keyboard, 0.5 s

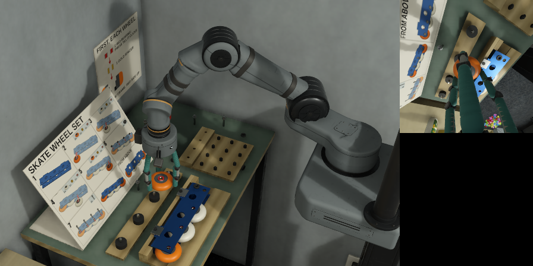R -104 1206 1165, -1 100 1, 72 0 69, 74. Base. Camera 1304, 1 66 75, 100 -1 0

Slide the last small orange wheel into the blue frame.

> d109 r25 s8 x16
